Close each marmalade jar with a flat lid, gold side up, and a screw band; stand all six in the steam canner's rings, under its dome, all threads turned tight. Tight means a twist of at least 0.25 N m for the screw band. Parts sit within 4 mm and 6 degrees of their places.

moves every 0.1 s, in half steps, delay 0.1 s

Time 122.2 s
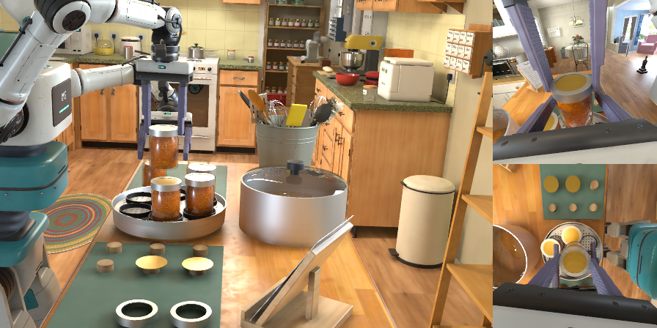C515 R454575606500600500401500513072e414501543 L454588597506534406400500494108e420552728

hold
R500496500 L501500503
L499496515
L497488533
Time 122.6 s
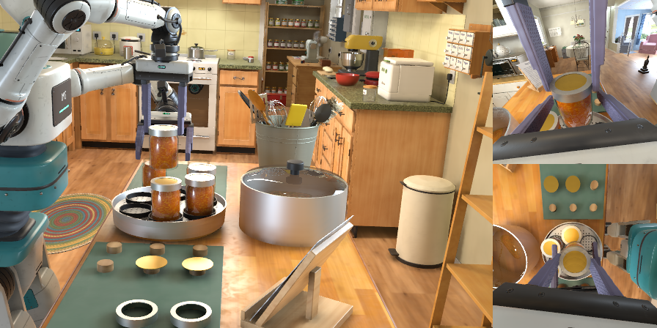C515 R454575606500600500401500513072e414501543 L455588598507534406400500493108e420551729

L494478559
R499496504 L491474584
R499496515500494500500 L487478597500498500500
R502498530500488500500 L480488603500494500500
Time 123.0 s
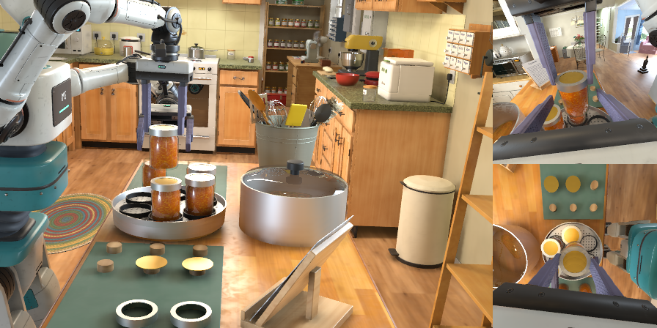C515 R454575607500600500401500512072e414501544 L453583613508534406400500492108e406553742

R504498554500480500500 L474500603500492500500e400514566
R507496577500472500500 L469508604499490502500e393516557
R506500589500466500500 L466514602499488502500e385522548
R506504589501464498500 L466516602500488500500e380526538
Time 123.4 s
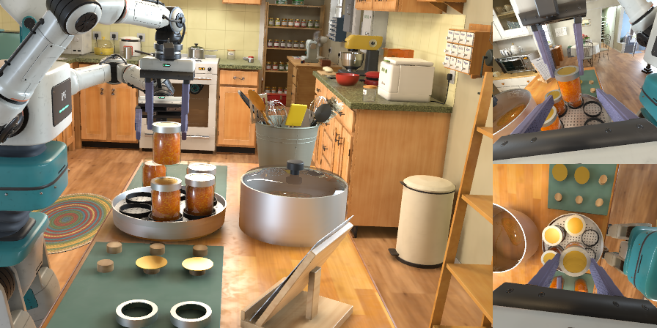C515 R455575620499600500400499494072e420503557 L447583636515534407401500484108e382557755

R505514576501464498500 L466518601502488501500
R505528563501464498500 L466518601502488501500
R505546546502464501500e520526539 L466518601500488500500
R504558531502464501500 L466516601499490502500
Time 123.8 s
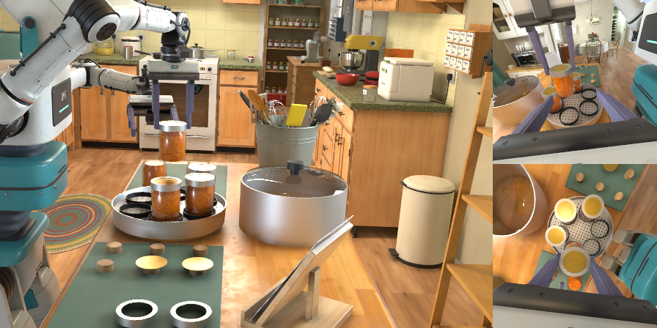C515 R456579635500600499405500470072e424507567 L441586656524534409403501475108e362561758

R501570515500466500500 L467516599501490503500
R498572506500468500500 L470516591502490501500e413522482
R498556499500476500500 L478512569500492500500
R501534498500486500500 L487508542500496500500
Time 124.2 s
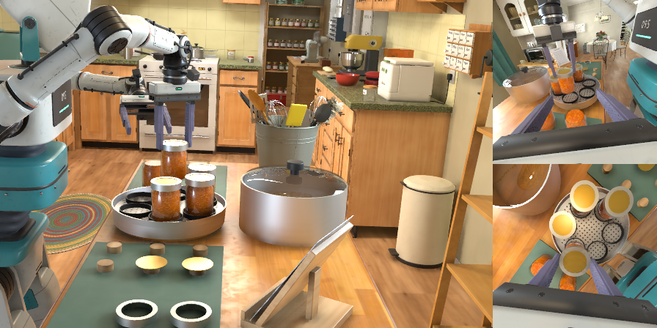C515 R457594640500600500416500446072e429514571 L434589677532534411406500466108e339566755

R501514498500494500500 L493504519
R500502500
L499500502
hold
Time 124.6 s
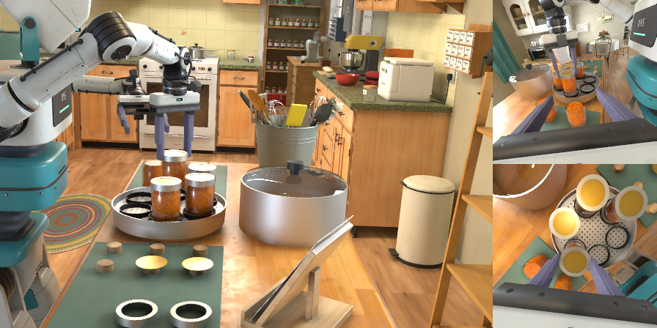C515 R457599639500600500420500440072e430516571 L432590683533534412406500465108e335567754

hold
hold
L500500500500498500500
R498494499
hold
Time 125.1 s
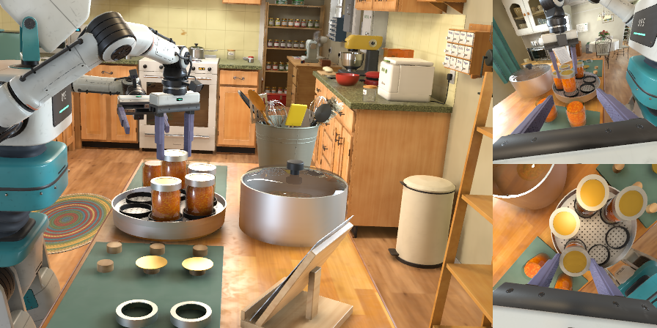C515 R457599639500600500420500440072e430516571 L432590683534534412407500464108e334567754

hold
hold
R500504500
R500512500
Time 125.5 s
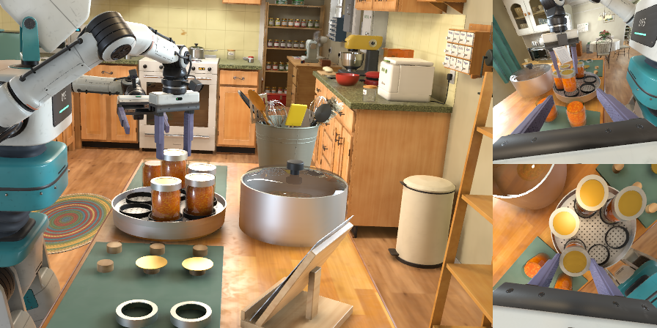C515 R456599639500600500420500440072e430516570 L432590683534534412407500464108e334567754

R498518499
R498520499
R500518500
R500514500500500500512
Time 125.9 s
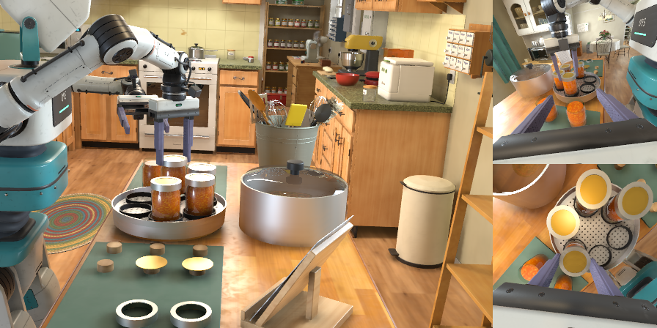C515 R456603639500600500420500440072e431518571 L432590683534534412407500464108e334567754

Re497496503
hold
hold
hold
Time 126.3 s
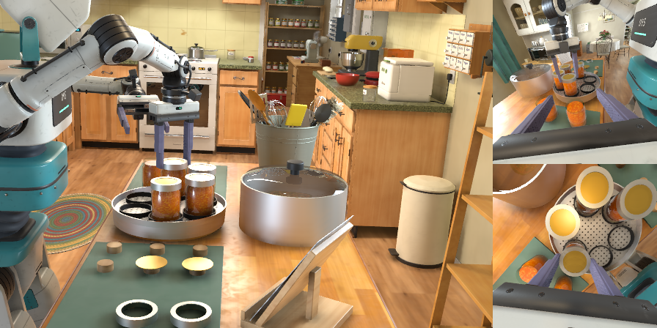C515 R456605639500600500420500440084e431518571 L432590683534534412407500464108e334567754

hold
R500500500 L500502500
R500486500 L499514502
R499470496500498500500 L499530504500498500500
R499462468500490500500 L499558508500494500500
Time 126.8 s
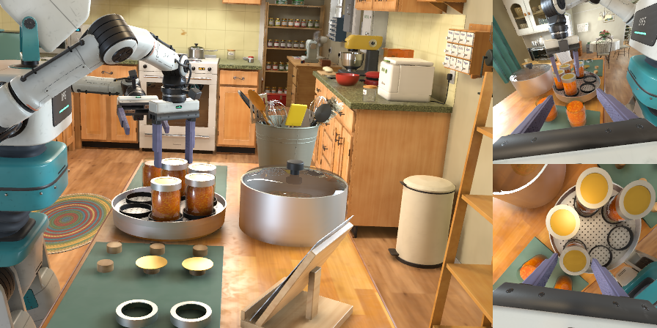C515 R456603639500600500420500440084e431517571 L432592683534534412407500464108e334567754

R501462439500480500500 L500580513500492500500
R501478413500474500500e492486416 L499588515502492501500
R500496398499470502500e489494405 L499586515502492501500
R500502392499466502500e489504400 L499566510500494500500
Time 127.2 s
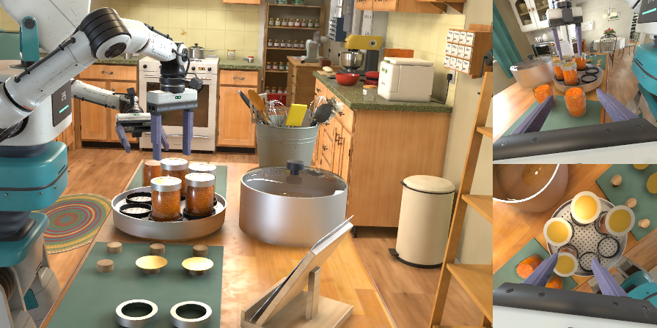C515 R456596627501600500428501430084e429514558 L432607686538534414409500459108e333567753

R500504392497466501500e485512399 L500542506502496501500
R500504392498466499500e479516403 L499520502
R500504392497466501500e474520406
R500504392497468501500e469524408
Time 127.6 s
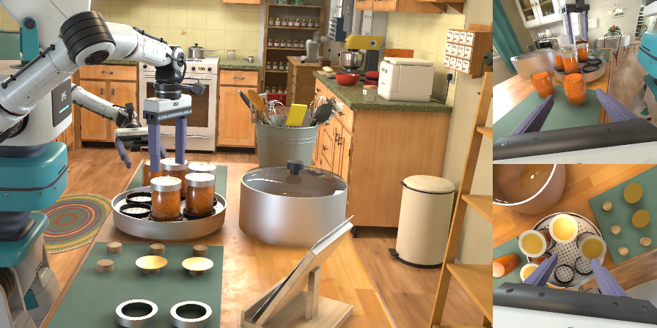C515 R457597603501600501449501414084e426516535 L431618687541534415410500456108e334567754

R500506392497468501500e464528411
R500504392497468501500e460532416
R500504392497468501500e454536420
R500504392498466499500e450538427
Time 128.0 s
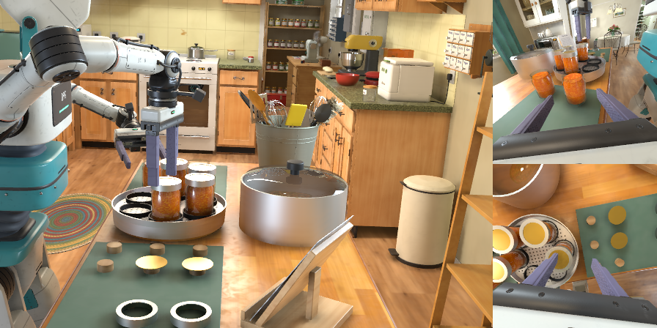C515 R457598576500600501476501403084e415525510 L431618687541534416410500456108e334567754

R500504392498466499500e449542433
R501510396497466501500e449544440
R501520401497466501500e454544452
R501536413497464501500
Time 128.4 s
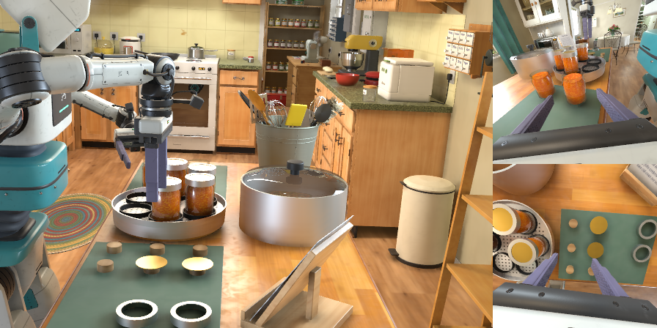C515 R457600553500600501502501400084e404535496 L431618687541534416410500456108e334567754

R501550430497464501500
R502568452498466499500
R502576471498468499500
R499562485498476499500
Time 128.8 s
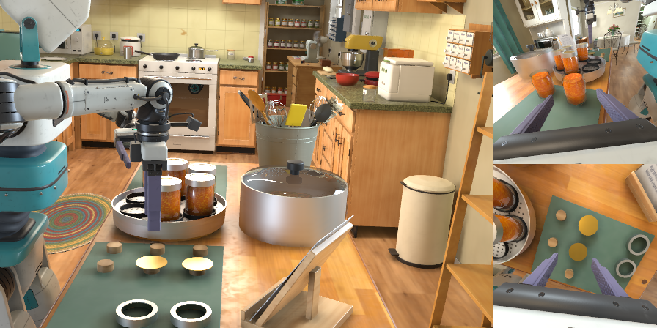C515 R457613539500600500529500404084e399545491 L431618687541535416410500456108e334567754

R499540496500486500500
R500520500500494500500
hold
hold
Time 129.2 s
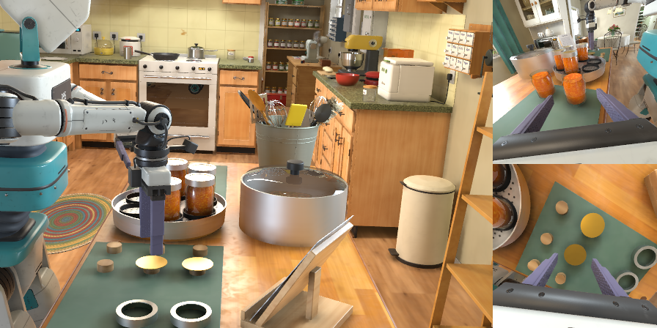C515 R457621538500600500538500408084e399546491 L431618687541535416410500456108e334567754

hold
hold
hold
R500502500
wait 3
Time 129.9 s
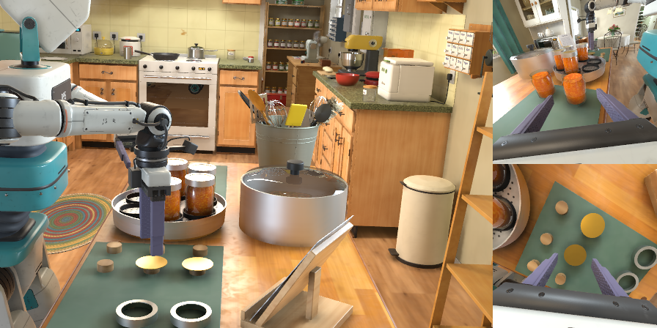C515 R457621538500600500538500407084e399547491 L431618687541534416410500456108e334567754

R500508500500500500497 L507504487500498500490
R500516500500500500497 L514510473
R501522498 L522518455
R501524498 L529524442e570484518
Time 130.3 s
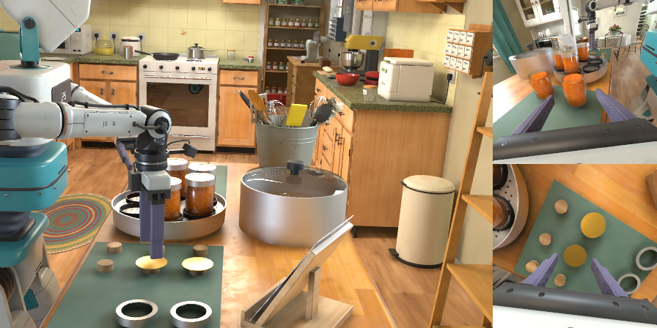C515 R457624538500600500538500407081e400547491 L434620681542534416410500456098e339567755

R500526500e503514499 L532526435e586480516
R500526500e501520496 L531526437500500500500
R500522500e503516499 L524520451
R502516501e501510498 L516514467
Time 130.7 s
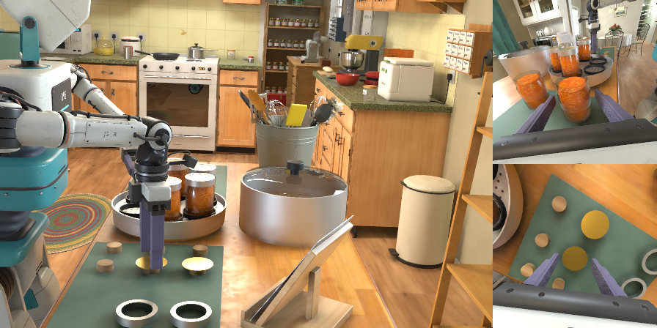C515 R457629538500600500538500407081e400550490 L441625668541534416410500456098e357564758

R500510500 L506508483
hold
hold
R500500500500500500460 L502500501500500500460
R500500500500500500460 L502500501500500500460
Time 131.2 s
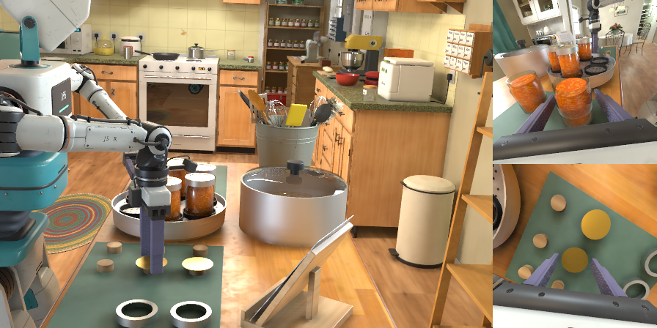C515 R457630538500600500538500407081e400551490 L442626666542534416410500456098e360564758

R500500500500500500460 L500500500500500500460
hold
R500498500500500500460 L500500500500500500460
R500500500500500500490 L500500500500500500490
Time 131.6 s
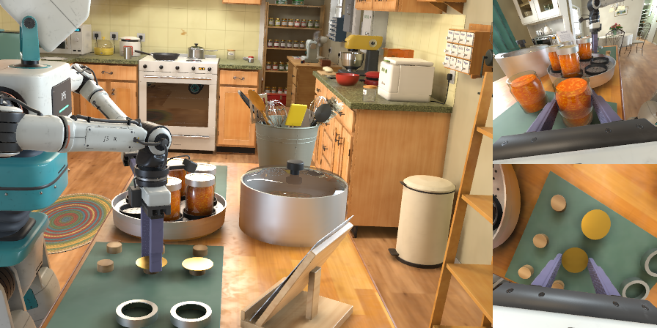C515 R457630538500600500538500407065e400551490 L442626666542534416410500456072e360564758

R500498500500498500490 L500498500500500500490
R500484500500496500490 L500486500500502500490
R501466503500492500500 L500466500500504500500
R500440511500482500500 L499436497500506500500
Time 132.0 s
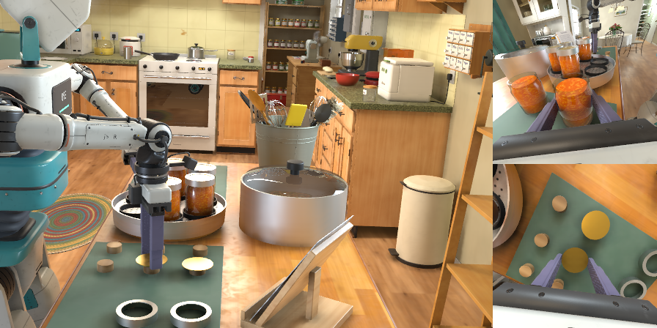C515 R457627538500600500541500409065e400551490 L442623666540534415410500457072e358564758

R499416521500476500500 L497412497498510499500
R496410541500474500500 L497400490500512500500
R496414558500472500500e529456525 L500398481500512500500
R498416565499472502500e535446534 L507406462498512499500
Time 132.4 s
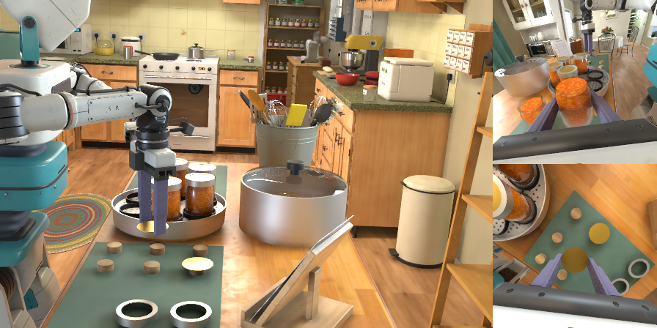C515 R457608547501600500558500419065e404544493 L442603664533535413406500465072e354563758

R497418569499472502500 L510418442498512499500
R497420569500472500500 L513440422498512499500
R497420569502472501500 L516462406498512499500
R497418569502472501500 L520480401498512499500
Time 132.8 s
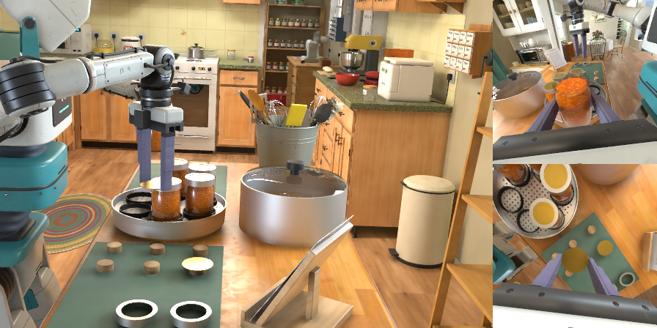C515 R456592560500600499573499431065e410535500 L444590650525535410404500473072e365561758

R497420569500472500500e528448552 L521488399498510499500
R497422573500472500500e526448558 L521492399498510499500
R495428579500472500500e528454563 L521496399500510500500
R496444588500470500500e530460570 L523498400500510500500
